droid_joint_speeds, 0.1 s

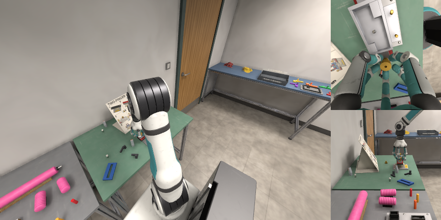R joints 26 15 118 0 47 -130, 466 -200 110, 0 0 -100, -23 97 0, 33, tips 0 -24 147, 23 -7 146, 14 20 147, -15 20 146, -23 -8 147. Torso joints 673. Base. Camera -7 117 771, 47 -63 -63, -80 -60 0

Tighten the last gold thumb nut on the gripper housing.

[0.01, 0.01, -0.02, -0.01, 0.02, 0.14, 0.82, 0.000, 0.038, 0.005, -0.027, 0.010, -0.001, -0.022, -0.027, 0.004, 0.021, -0.031, 0.000, 0.027, 0.009, 0.000, 0.000, 0.000, 0.000, 0.00]
